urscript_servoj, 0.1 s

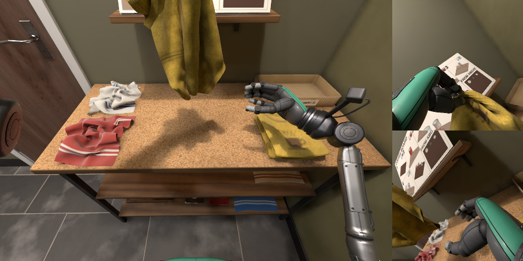R joints 11 16 11 117 81 -55 30, 522 -148 989, 15 98 -11, 98 -14 11, 60, tips 15 9 124, 21 84 125, 4 84 125, -12 85 122, -26 83 111. L joints 86 26 -26 108 55 -77 20, 545 40 1293, 53 -41 -74, -59 45 -67, 1, tips 15 -38 125, 21 -54 127, 4 -52 127, -12 -48 122, -28 -49 109. Torso joints 208. Base. Head 0 38. Camera 158 0 1255, 67 0 -74, 0 -100 0
servoj([0.1922, 0.2712, 0.1887, 2.0398, 1.4216, -0.9562, 0.5229]) # right
rq_move(96) # right
set_thumb([0.015, 0.009, 0.124]) # right
set_index([0.021, 0.084, 0.125]) # right
set_middle([0.004, 0.084, 0.125]) # right
set_ring([-0.012, 0.085, 0.122]) # right
set_little([-0.026, 0.083, 0.111]) # right
servoj([1.4995, 0.4459, -0.4473, 1.8843, 0.9584, -1.3482, 0.3578]) # left
rq_move(254) # left
set_thumb([0.015, -0.038, 0.125]) # left
set_index([0.021, -0.054, 0.127]) # left
set_middle([0.004, -0.052, 0.127]) # left
set_ring([-0.012, -0.048, 0.122]) # left
set_little([-0.028, -0.049, 0.109]) # left
set_torso([0.208])
set_base([0.000, 0.000, 0.0000])
set_head([-0.0003, 0.6614])

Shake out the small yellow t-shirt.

servoj([0.2525, 0.2468, 0.1632, 1.9485, 1.5169, -0.9812, 0.4349]) # right
rq_move(122) # right
set_thumb([0.015, 0.014, 0.124]) # right
set_index([0.021, 0.079, 0.125]) # right
set_middle([0.004, 0.079, 0.125]) # right
set_ring([-0.012, 0.080, 0.122]) # right
set_little([-0.027, 0.079, 0.109]) # right
servoj([1.4993, 0.4459, -0.4471, 1.8829, 0.9589, -1.3474, 0.3568]) # left
rq_move(255) # left
set_thumb([0.020, -0.076, 0.107]) # left
set_index([0.019, -0.032, 0.116]) # left
set_middle([0.005, -0.039, 0.120]) # left
set_base([0.000, 0.000, -0.0006])
